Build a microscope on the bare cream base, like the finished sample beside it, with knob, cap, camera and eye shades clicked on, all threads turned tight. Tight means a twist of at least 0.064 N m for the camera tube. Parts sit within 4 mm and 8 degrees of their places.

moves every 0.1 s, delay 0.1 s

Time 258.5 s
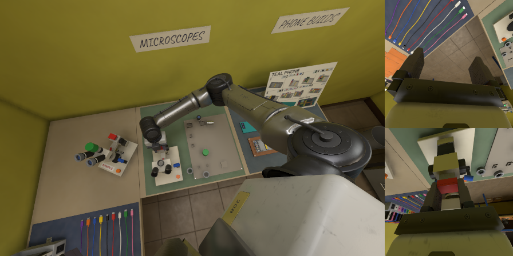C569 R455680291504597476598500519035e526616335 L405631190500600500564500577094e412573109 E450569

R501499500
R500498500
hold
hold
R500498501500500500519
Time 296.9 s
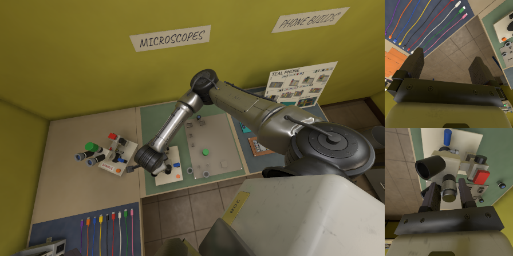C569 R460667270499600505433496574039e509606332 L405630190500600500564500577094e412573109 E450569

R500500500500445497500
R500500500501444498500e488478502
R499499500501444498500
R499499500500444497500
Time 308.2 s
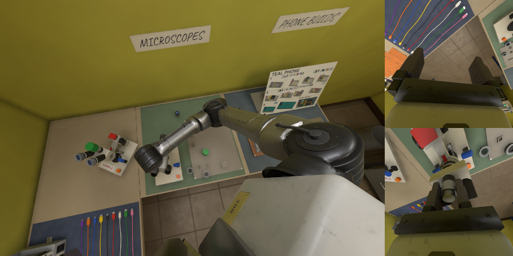C569 R459668270499600504595502469030e525636316 L405630190500600500564500577094e412573109 E450569

R501500500500532501500
R501500500500513500500
hold
hold
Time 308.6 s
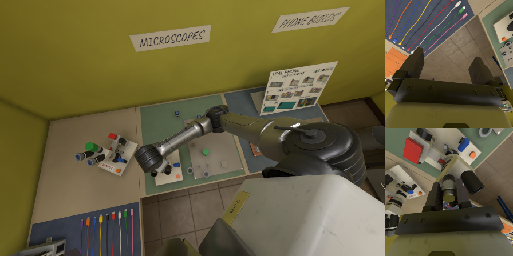C569 R460667270499600505583503444029e526639314 L405630190500600500564500577094e412573109 E450569

R500500500500501500512
hold
hold
hold
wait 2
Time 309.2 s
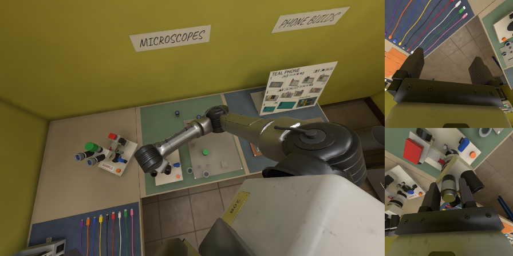C569 R460667270499600505582503443041e526639314 L405630190500600500564500577094e412573109 E450569

hold
hold
R500484499
R503469500500498500500
R514466504500493500500
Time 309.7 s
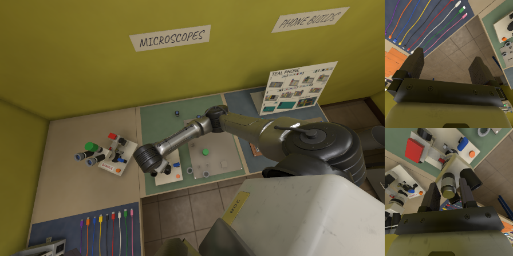C569 R460661270499600504583503444041e524638314 L405630190500600500564500577094e412573109 E450569

R528477510500488499500e515489521
R542498516499483499500
R549518520499481499500
R553528520499479499500
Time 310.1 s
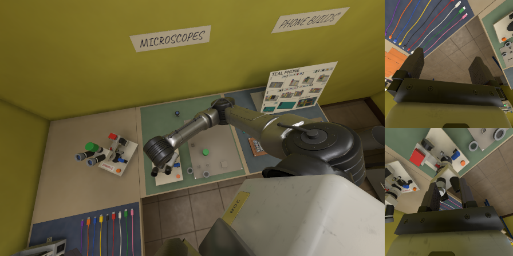C569 R476659276499600503593503464041e538635324 L405630190500600500564500577094e412573109 E450569

R552530520499478499500
R551529520499477499500e560482523
R552530520499477499500e559477520
R550532520499477499500e556476515
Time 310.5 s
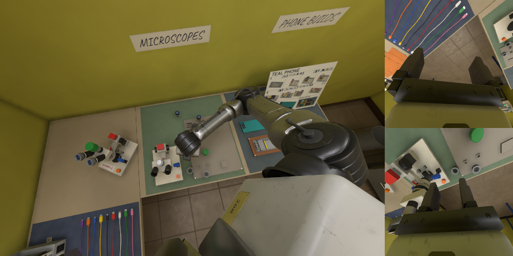C569 R498671285499600502600501497041e563627333 L405630190500600500564500577094e412573109 E450569

R547537518499477499500e550478509
R538544515499479499500e537485503
R529550512500481499500e524494499
R518550507500483500500e511503495
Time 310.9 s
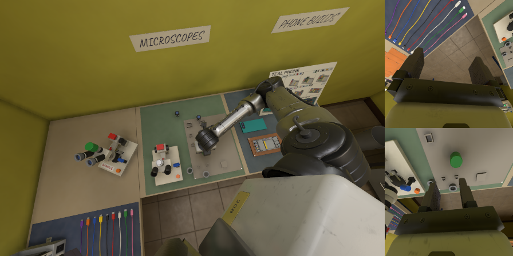C569 R514690291500600500596500528041e580621335 L405630190500600500564500577094e412573109 E450569

R510547503500486500500e501509493
R504538501500491500500
R501528501500495500500
R500515500
